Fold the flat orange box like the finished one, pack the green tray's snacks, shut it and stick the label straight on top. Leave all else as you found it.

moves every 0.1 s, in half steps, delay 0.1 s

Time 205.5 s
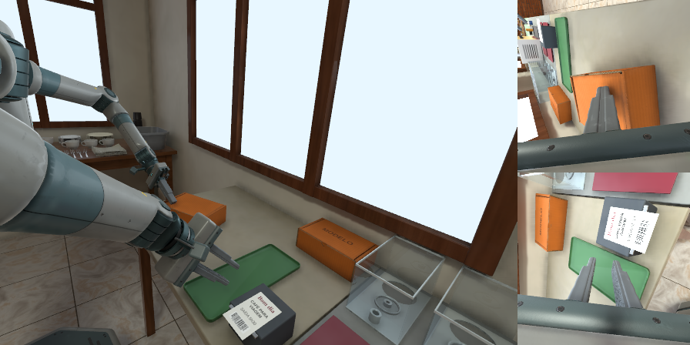C518 R490605366552573545448569449030e441501275 L419621490563558448449581529000e320524550

R485494383518510486500
R483496388518510487500
R486496424512506492500
R491498462
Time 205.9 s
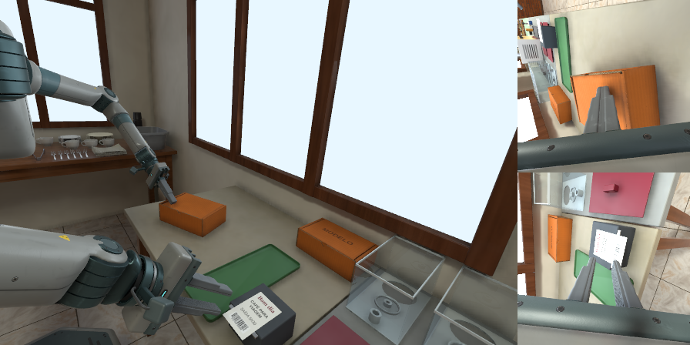C518 R488604346560563549451578460030e413506262 L419621490563558448449581529000e320524550

hold
hold
R500498500
hold
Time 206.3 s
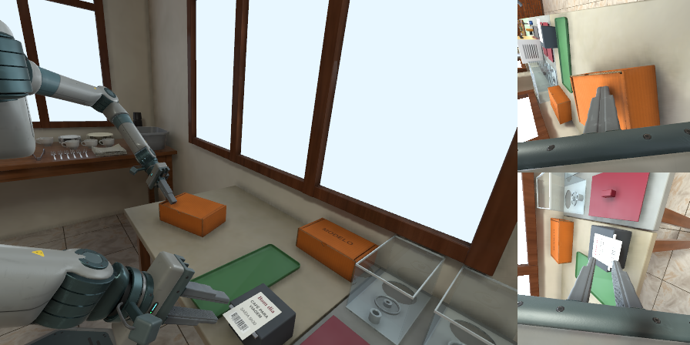C518 R488604344561562550452579461030e405508260 L419621490563558448449581529000e320524550

hold
Re508492501
Re514490503
Re516484502
Re520482503
